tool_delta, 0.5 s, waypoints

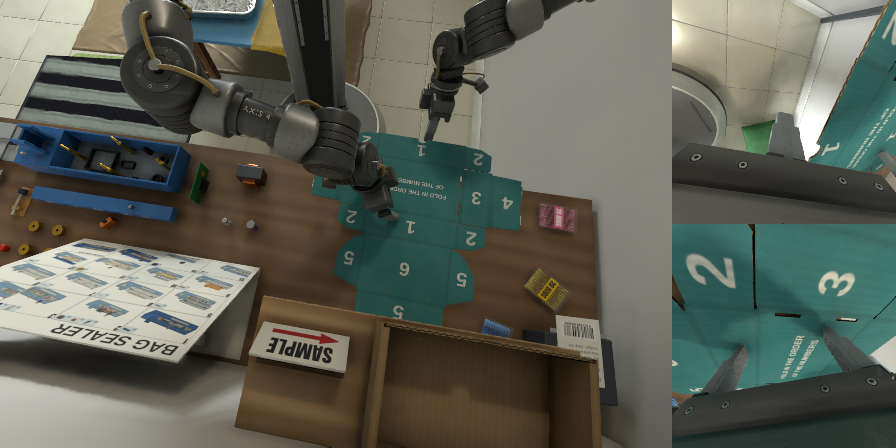R 99 658 244, 41 91 8, -19 0 98, 100. L 218 705 420, -7 90 -43, -15 -44 -89, 0. Base. Camera 1456, -3 97 26, 100 3 0

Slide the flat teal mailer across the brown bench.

R486492501511501523481 L505519508500499503501 B500500500
